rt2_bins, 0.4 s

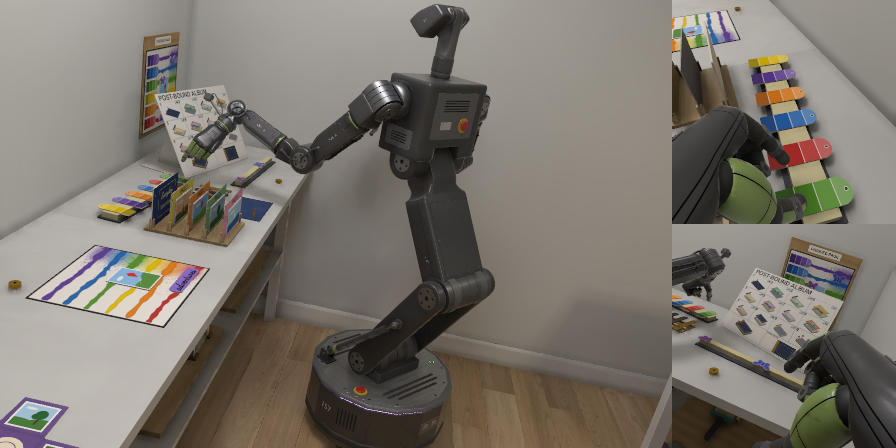R 439 -120 224, -1 58 -82, 64 63 44, 50, tips 15 2 124, 15 91 125, 6 44 74, -10 40 66, -21 39 60. L 533 562 110, 44 34 -83, 62 -78 1, 18, tips 15 -23 124, 15 -70 126, 7 -43 74, -10 -40 66, -21 -39 59. Base. Camera -1264 1591 727, 67 -65 -36, -64 -75 16

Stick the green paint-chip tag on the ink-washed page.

0 128 128 128 128 128 128 122 128 128 128 128 128 128 128 128 128 128 128 128 128 128 128 129 129 101 127 129 117 207 128 128 128 128 128 128 128 128 128 128 128 128 128 128 128 128 128 128
